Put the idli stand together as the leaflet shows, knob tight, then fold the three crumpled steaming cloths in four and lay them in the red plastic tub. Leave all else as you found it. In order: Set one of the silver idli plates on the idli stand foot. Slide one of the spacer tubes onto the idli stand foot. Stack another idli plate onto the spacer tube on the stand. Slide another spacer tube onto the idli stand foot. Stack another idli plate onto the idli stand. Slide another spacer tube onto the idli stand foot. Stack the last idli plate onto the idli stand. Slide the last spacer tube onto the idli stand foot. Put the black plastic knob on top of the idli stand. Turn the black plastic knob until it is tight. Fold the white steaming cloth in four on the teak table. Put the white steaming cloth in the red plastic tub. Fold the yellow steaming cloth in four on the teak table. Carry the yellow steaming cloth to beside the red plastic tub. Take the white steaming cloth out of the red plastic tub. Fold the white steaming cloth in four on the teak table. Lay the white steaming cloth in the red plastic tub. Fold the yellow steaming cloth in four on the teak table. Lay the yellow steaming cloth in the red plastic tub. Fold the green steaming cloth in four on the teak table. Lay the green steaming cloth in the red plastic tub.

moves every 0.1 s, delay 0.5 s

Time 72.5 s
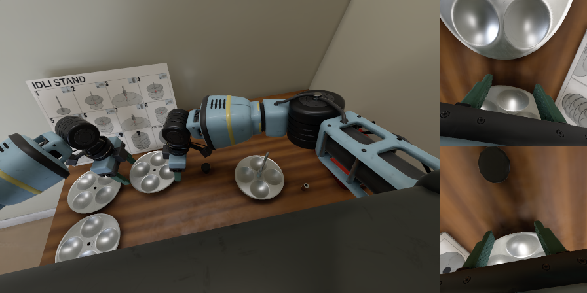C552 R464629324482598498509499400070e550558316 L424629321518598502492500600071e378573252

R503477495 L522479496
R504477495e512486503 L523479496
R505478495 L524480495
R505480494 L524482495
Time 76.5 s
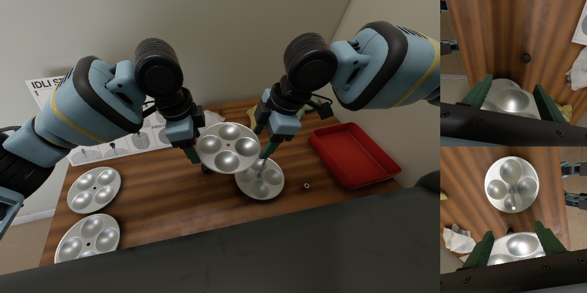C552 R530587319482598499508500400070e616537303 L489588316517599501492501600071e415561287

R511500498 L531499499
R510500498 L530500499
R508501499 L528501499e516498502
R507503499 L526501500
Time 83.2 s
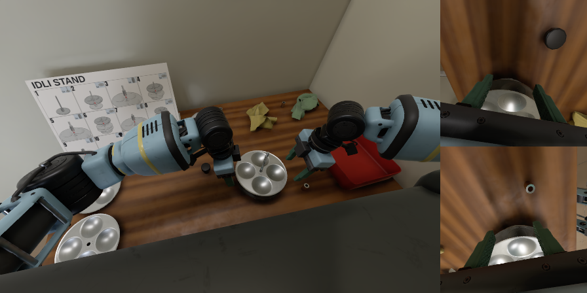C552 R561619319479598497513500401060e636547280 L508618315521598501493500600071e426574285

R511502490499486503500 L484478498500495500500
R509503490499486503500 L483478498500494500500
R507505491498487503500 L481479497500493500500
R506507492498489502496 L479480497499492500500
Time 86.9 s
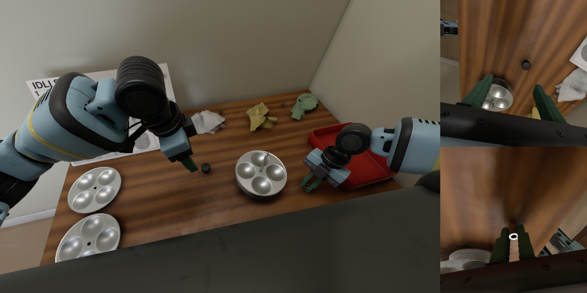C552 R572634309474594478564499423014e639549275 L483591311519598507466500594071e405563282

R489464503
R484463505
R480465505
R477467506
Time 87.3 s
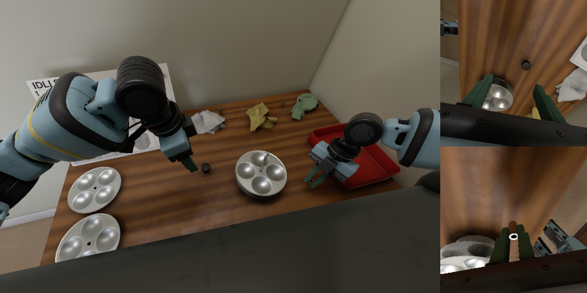C552 R572622309474594478563499423014e641545271 L483591311519598507466500594071e405563282

R476472506
R475475506500500501500e489493520
R472478507
R469481507
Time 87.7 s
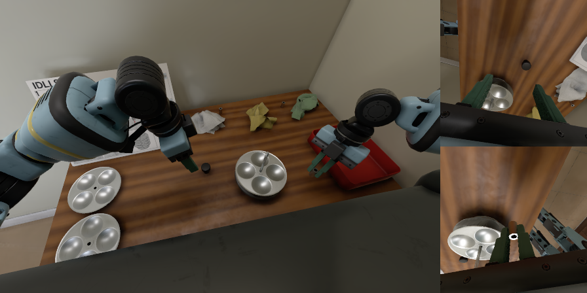C552 R567606311474594478563499423014e640543275 L483591311519598507466500594071e405563282

R465483508
R464486507
R469491505
R475497503
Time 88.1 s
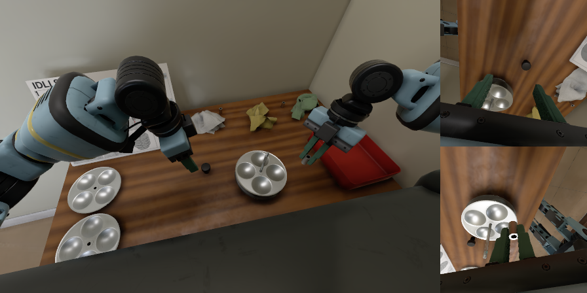C552 R556593313474594478563500423014e634540284 L483590311519598507466500594071e405563282

R483505502
R489511501
R495508500e496499503
hold
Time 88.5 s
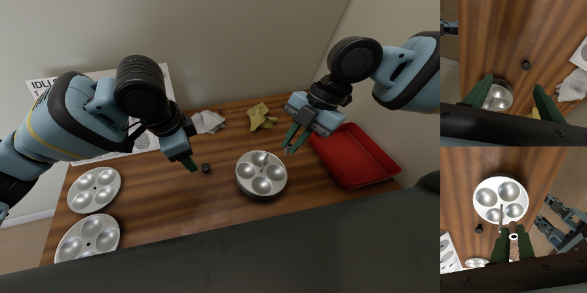C552 R541586316474594478564499423014e624539296 L483590311519598507466500594071e405563281

hold
hold
hold
R500501500
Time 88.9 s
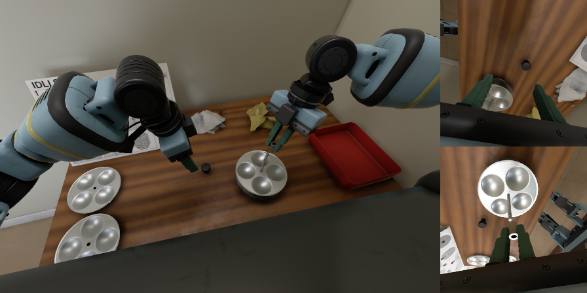C552 R534589317474594478563499423014e620540299 L483590311519598507466500594071e405563281

R499502500
R499504501
R499505502
R500505501
R500504500
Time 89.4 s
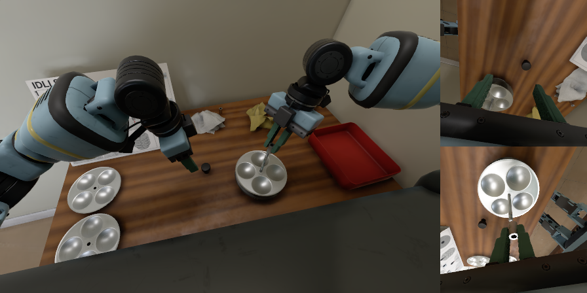C552 R534589317474594478563500423014e620540299 L483590311519598507466500594071e405563282

R500504500
R500505500
R500505500
R500505500
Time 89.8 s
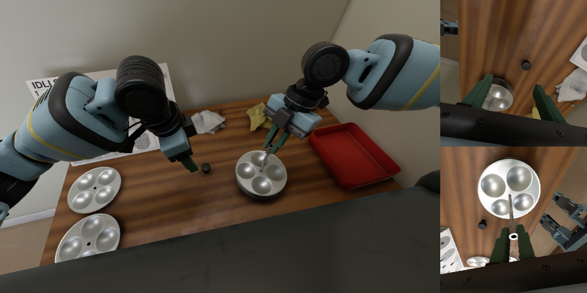C552 R534591317474594478563500423014e620541300 L483590311519598507466500594071e405563282

R500504500
R500502500
R500501500
hold
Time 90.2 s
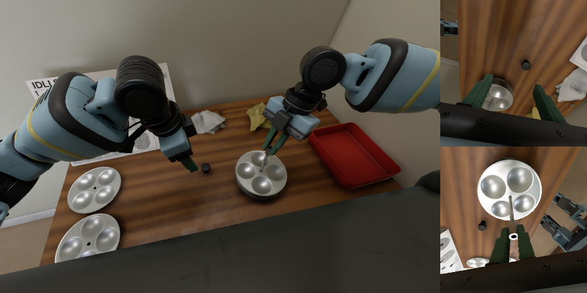C552 R534593317474594478563500423014e620541300 L483590311519598507466500594071e405563282

hold
hold
R500504500
R500509500
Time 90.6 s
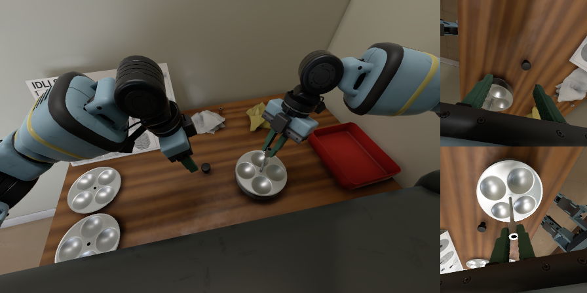C552 R534594317474594478563500423014e620542300 L483590311519598507466500594071e405563282

R500514500
R500517500
R500519500
R500519500
R500519500
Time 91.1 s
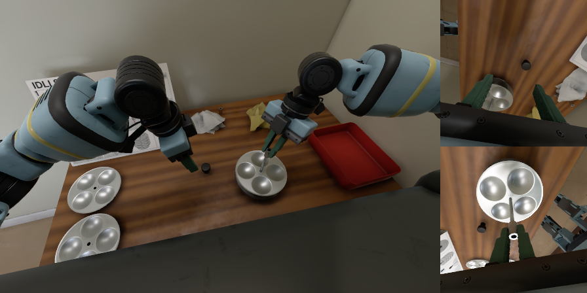C552 R534596317474594478563500423014e620543300 L483590311519598507466500594071e405563282

R501519500
R501518500
R500518500e498504501
R500514500
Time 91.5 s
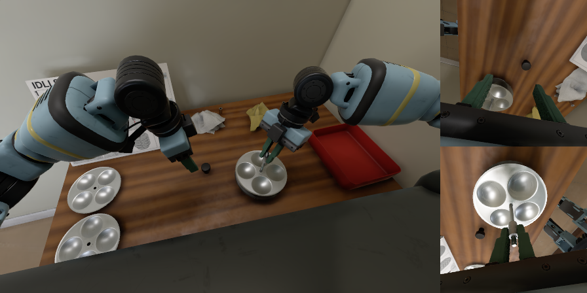C552 R534604317474594478563500423014e620546300 L483590311519598507466500594071e405563282

R500509500
hold
hold
R500500500
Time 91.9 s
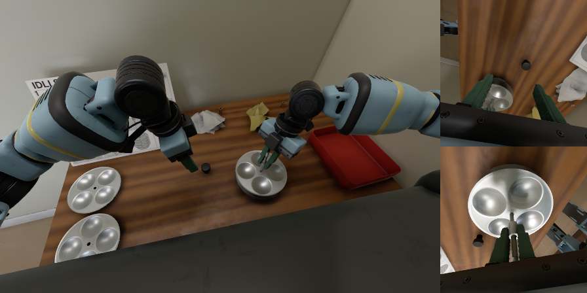C552 R534613317474594478563500423014e619549300 L483590311519598507466500594071e405563282

hold
R500500500500500500526
hold
hold
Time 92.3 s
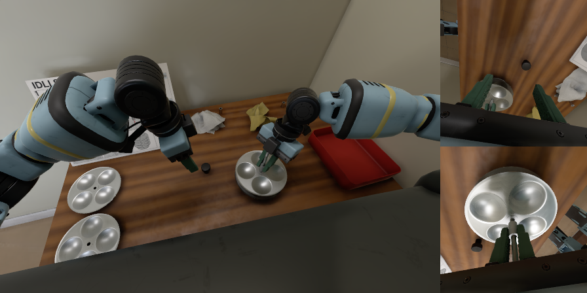C552 R534615317474594478563500423014e619550300 L483590311519598507466500594071e405563282

hold
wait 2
R501492500500500500504
R501482501500500500512
R502473501
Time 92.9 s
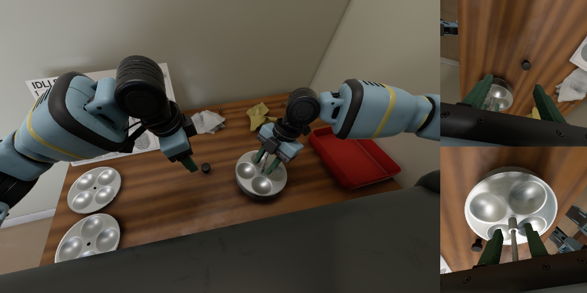C552 R534615317474594478563500423040e619550300 L483590311519598507466500594071e405563282

R502468501500500500508
R501465502500502498500
R500464503501505497508
R498465505503508496500e497481503
R497467507503510495500e495480505
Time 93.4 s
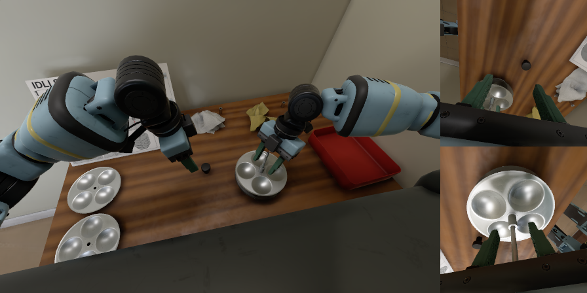C552 R534610317474594478563500423052e620547299 L483590311519598507466500594071e405563282

R490473508503511495500
R484482507503511495500
R482489506502509496500
R484495503501506498503
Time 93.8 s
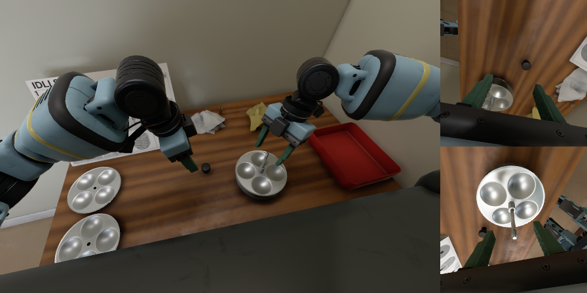C552 R535594319475595481559500419068e620541300 L483590311519598507466500594071e405563281

R491498501
hold
R500500500500500500500
hold
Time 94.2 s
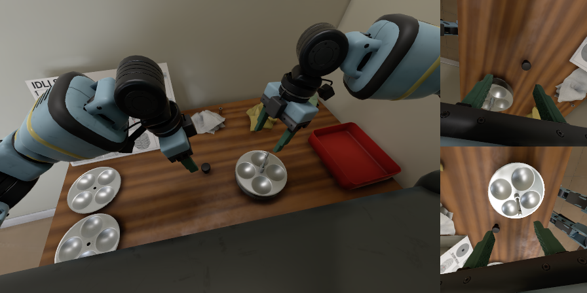C552 R529583322480598490545500411068e613535305 L483590311519598507466500594071e405563282

hold
hold
B499501502
B497506506
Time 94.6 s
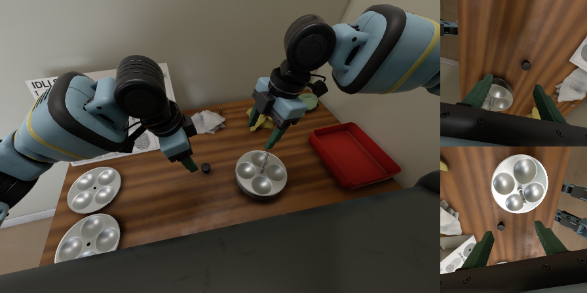C552 R526583322481598491542500409071e611534306 L483590311519598507466500594071e405563282

B494513512
B491519519
B488524525
B486528529
B485531532
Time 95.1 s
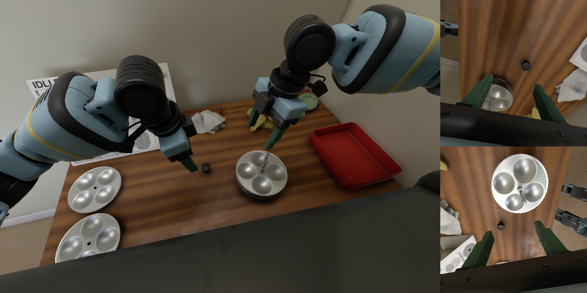C552 R526583322481598491542500409071e610534306 L482590311519598507466500594071e404563281

B484533534
B484533534
B485532533
B486529530
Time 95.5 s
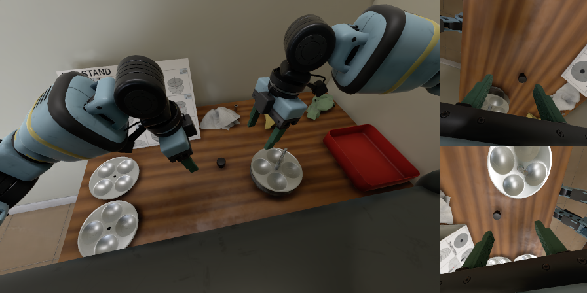C552 R526583322481598491542500409071e611534306 L483590311519598507466500594071e404563281

B487526527
B489521522
B493515516
B496509509
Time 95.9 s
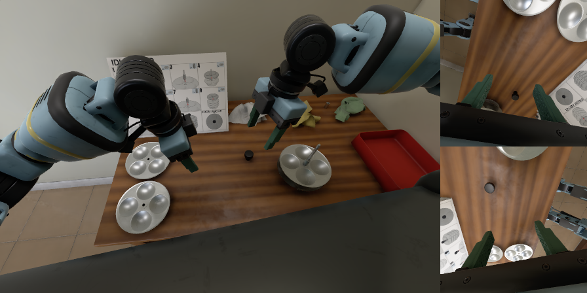C552 R526583322481598491542500409071e611534306 L483590311520598507466500594071e405563282

hold
hold
hold
hold
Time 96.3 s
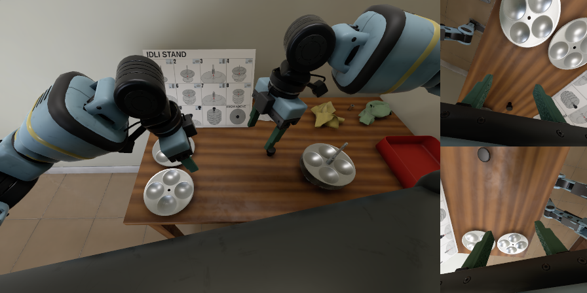C552 R526582322482598491542500409071e612534307 L483590311520598508467500594071e405563282

hold
R491507498500501500500 L492506498500501500500
R483515497500502500500 L483512497
R475521495500503500500 L475517496500502500500
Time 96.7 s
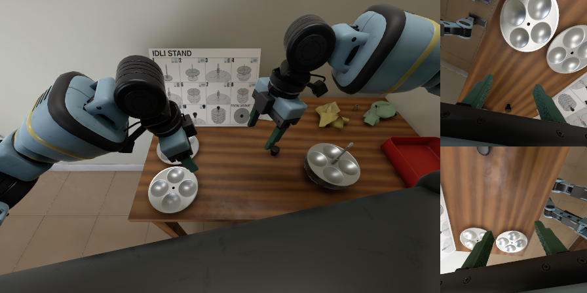C552 R526583322481598491542500409071e611534306 L483590311519598507466500594071e404563281

R470525494500504500500 L471519496
R467528493500505500500 L468522495500502500500
R466529493500505500500 L466523494500503500500
R466530493500505500500e468511512 L466524494500503500500
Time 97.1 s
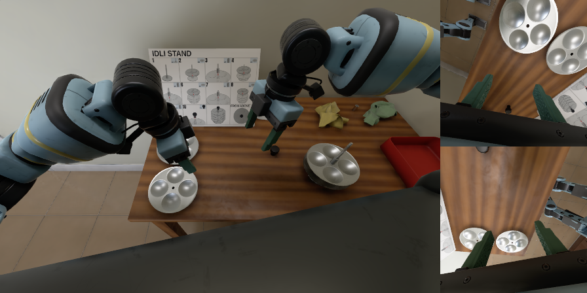C552 R522586321481598491541500409071e608536308 L479593310519598507467500595071e401565279

R466529493500505500500 L466524494500503500500
R466529493501505500500 L466523494500503500500
R466529493501505500500 L467523494499503500500
R469526494500504501500 L470520495
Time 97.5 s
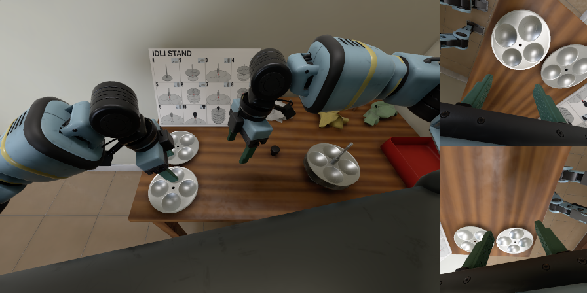C552 R509598318481598492534499406071e596542314 L465602308520598507471499596071e390569269

R474523495500504501500 L474518496500502500500
R480518496 L479514496
R486512497500502500500 L485510497500501500500
R492506498 L492505499
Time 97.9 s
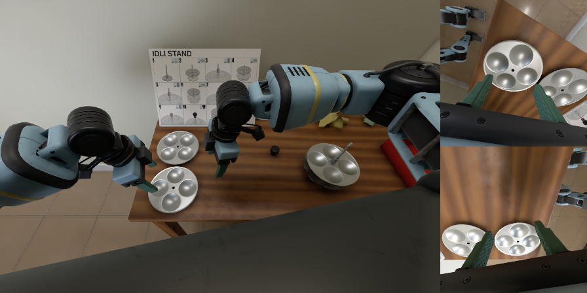C552 R493611315481598495527500404071e581548318 L451613305520598505475500597071e379571256

L498502500
hold
hold
hold
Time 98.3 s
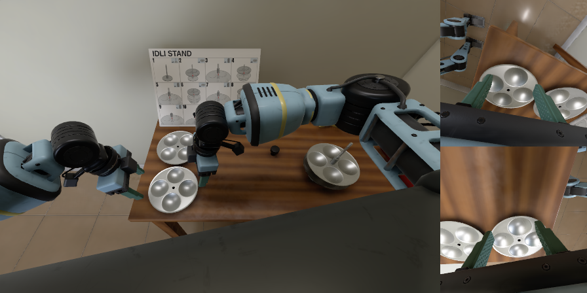C552 R484619313480598495522500403071e572554318 L441619303521598505478500598071e374571248

hold
R500505501 L500504500
R500510501 L500509500
R500514500e499504500 L500515500
